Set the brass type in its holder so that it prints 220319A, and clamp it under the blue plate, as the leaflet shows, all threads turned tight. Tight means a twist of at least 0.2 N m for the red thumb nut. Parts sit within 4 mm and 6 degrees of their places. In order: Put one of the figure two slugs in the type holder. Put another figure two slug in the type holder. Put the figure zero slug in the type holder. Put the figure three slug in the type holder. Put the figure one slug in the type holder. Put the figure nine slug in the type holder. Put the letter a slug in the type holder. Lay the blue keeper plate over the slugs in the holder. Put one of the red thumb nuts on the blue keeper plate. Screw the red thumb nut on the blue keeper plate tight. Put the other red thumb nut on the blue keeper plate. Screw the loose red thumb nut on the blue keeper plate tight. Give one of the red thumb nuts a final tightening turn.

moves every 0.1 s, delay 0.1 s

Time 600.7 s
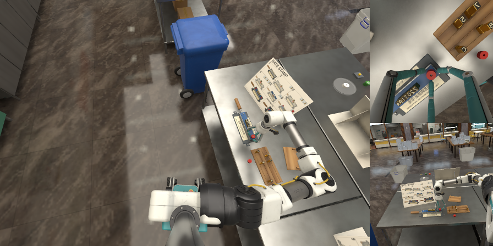C565 R623774351500600500419500442037t500475699i522512699m478512699e639683265

R499499499500418500500
R499498499500418500500
R499498499500418500500
R499499499500418500500
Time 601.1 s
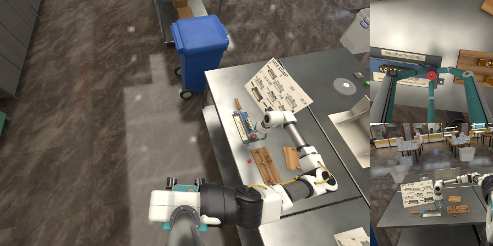C565 R623774351500600500483500402037t500475699i522512699m478512699e639681265

R499498499500418500500
R499498499500418500500
R499498499500418500500
R499499499500418500500
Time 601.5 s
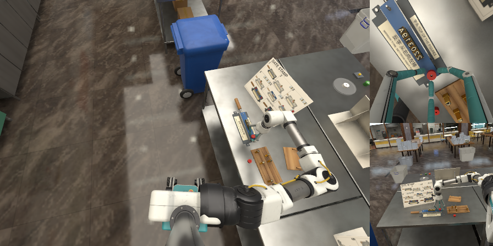C565 R623774351500600500573500432037t500475699i522512699m478512699e639680265

R499499499500418500500
R499498499500417500500
R499498499500417500500
R498498499500418500500
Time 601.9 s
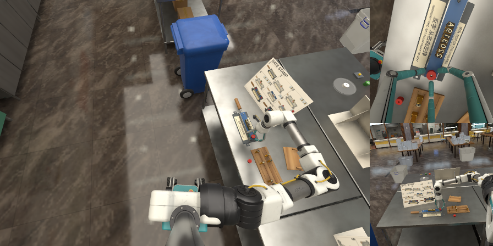C565 R623774351500600500599500513037t500475699i522512699m478512699e639680266

R498499499500418500500
R498498500500418500500
R499499499500422500500t500501500i498499500m502499500
R499499499500442500500t500503500i496498500m504498500
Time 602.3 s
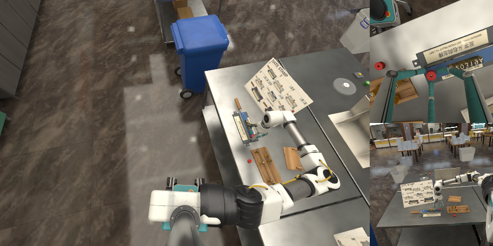C565 R623774351500600500553500585037t500475699i522512699m478512699e640679266

Rm504498500
Rt500503500i496498500m504498500
Rt500503500i496498500m504498500
Rt500503500i496498500m504498500
